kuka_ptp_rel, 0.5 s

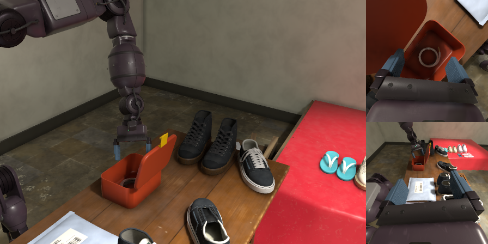R joints 37 44 -2 128 106 -59 114, 559 -123 852, 5 99 -15, 98 -1 22, 94. L joints 34 102 -57 112 -6 5 -128, 500 453 612, 34 -41 -85, -87 -48 -11, 94. Torso joints 72. Camera 1131 -380 1262, -42 79 -44, 87 49 5

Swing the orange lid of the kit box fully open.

R: PTP_REL {A1 0.34, A2 0.23, A3 0.29, A4 0.36, A5 0.04, A6 0.07, A7 0.39}
L: PTP_REL {A1 25.75, A2 0.19, A3 -25.70, A4 -0.27, A5 -39.17, A6 3.43, A7 30.88}
SET_torso({t1 -2.3})
